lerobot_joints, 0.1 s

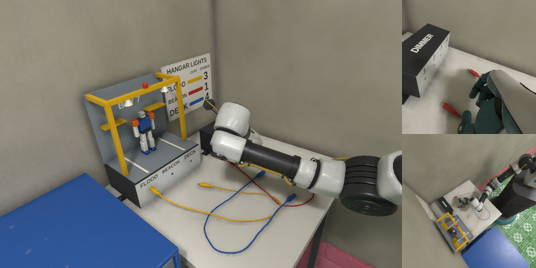R joints 23 29 83 -14 -105 114, 448 -550 53, 27 -17 -95, -54 -84 0, 13, tips 17 27 106, 17 67 108, 7 43 74, -10 40 66, -21 40 59. Torso joints 319. Base. Camera 344 109 497, 28 -83 -48, -96 -28 -7
{"j1.pos": 23.5, "j2.pos": 28.9, "j3.pos": 83.1, "j4.pos": -14.4, "j5.pos": -104.8, "j6.pos": 114.2, "grip.pos": 14, "thumb_x.pos": 17.1, "thumb_y.pos": 26.9, "thumb_z.pos": 106.5, "index_x.pos": 17.5, "index_y.pos": 66.6, "index_z.pos": 107.7, "middle_x.pos": 6.5, "middle_y.pos": 43.5, "middle_z.pos": 73.8, "ring_x.pos": -9.8, "ring_y.pos": 40.2, "ring_z.pos": 66.0, "little_x.pos": -21.0, "little_y.pos": 39.6, "little_z.pos": 59.1, "t1.pos": 319.0, "forward.pos": 0.0, "left.pos": 0.0, "turn_left.pos": 0.0}

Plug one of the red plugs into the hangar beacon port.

{"j1.pos": 26.8, "j2.pos": 27.1, "j3.pos": 73.2, "j4.pos": -16.3, "j5.pos": -97.9, "j6.pos": 115.0, "grip.pos": 14, "thumb_x.pos": 17.1, "thumb_y.pos": 26.9, "thumb_z.pos": 106.5, "index_x.pos": 17.8, "index_y.pos": 67.0, "index_z.pos": 108.2, "middle_x.pos": 6.5, "middle_y.pos": 43.9, "middle_z.pos": 73.6, "ring_x.pos": -9.8, "ring_y.pos": 40.2, "ring_z.pos": 66.0, "little_x.pos": -21.7, "little_y.pos": 39.7, "little_z.pos": 58.5, "t1.pos": 319.0, "forward.pos": -0.1, "left.pos": 0.0, "turn_left.pos": 0.0}
